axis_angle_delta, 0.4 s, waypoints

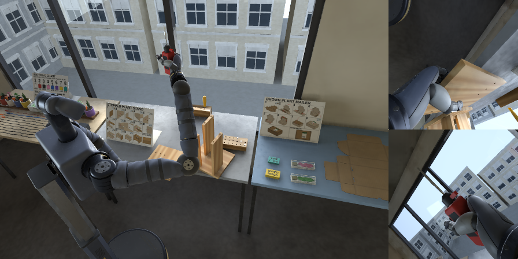R 549 -49 1693, -15 99 8, 95 13 28, 0, tips 24 33 125, 21 47 113, 6 33 95, -8 32 95, -26 44 104. L 456 144 810, 100 6 1, -1 0 100, 56, tips 15 -11 124, 21 -82 125, 4 -83 126, -12 -83 122, -28 -85 109. Base. Camera -70 -969 2225, 48 57 -67, 72 -69 -8

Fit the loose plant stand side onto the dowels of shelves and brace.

right position: -0.1 0.0 0.1; rotation: -0.98 -0.21 0.02 0.3; thumb: -0.4 2.0 -0.5; index: -0.1 -1.4 -0.8; middle: 0.1 -0.7 -1.7; ring: 0.2 -0.7 -1.0; little: 0.9 -0.8 -0.6
left position: 1.4 0.0 0.0; rotation: -0.55 0.83 -0.12 0.1; gripper: 5.7; thumb: 0.0 0.0 0.0; index: 0.0 0.0 0.0; middle: 0.0 0.0 0.0; ring: 0.0 0.0 0.0
base: 0.0 0.0 0.0
